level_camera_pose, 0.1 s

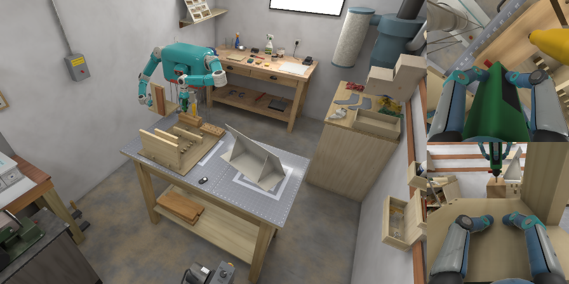R -458 1095 1810, 85 5 -52, -40 72 -57, 22, tips 0 -18 123, 18 0 123, 0 18 122, -17 0 123. L -226 994 1674, -2 100 -1, 88 1 -48, 35, tips 0 23 121, 24 0 121, 0 -26 122, -24 0 121. Base. Camera 2123, 0 63 77, 100 0 0
R386774703585505448460572443022t500500500i500500500m500500500r500500500 L444748668498600499588501452035t500500500i500500500m500500500r500500500 B500500500

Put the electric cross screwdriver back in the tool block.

R386773703585504448461571442007t500530479i458497458m501460465r541497460 L443749668497600499588502452020t500472481i459501468m500543467r541501469
